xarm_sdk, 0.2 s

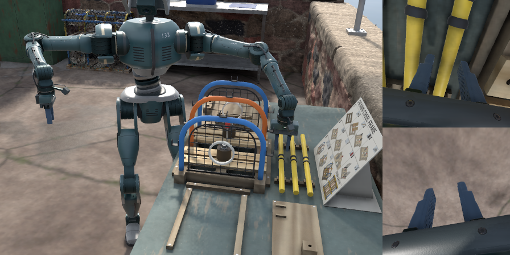R 263 -462 121, 2 0 -100, 100 -4 2, 34. L 517 503 30, 0 0 -100, -38 -92 0, 36. Base. Camera 1898 -184 826, -88 18 -43, 20 98 2
right.set_servo_cartesian([263.5, -462.5, 120.6, 179.1, 0.1, 87.7])
right.set_gripper_position(262)
left.set_servo_cartesian([516.8, 503.2, 29.6, -179.9, -0.1, -22.4])
left.set_gripper_position(277)
base.move(0.0, 0.0, 0.0)

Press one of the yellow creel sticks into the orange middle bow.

right.set_servo_cartesian([263.5, -462.4, 120.9, 179.1, 0.1, 87.7])
left.set_servo_cartesian([516.8, 503.2, 20.6, -179.9, -0.1, -22.5])
base.move(0.0, 0.1, 0.0)
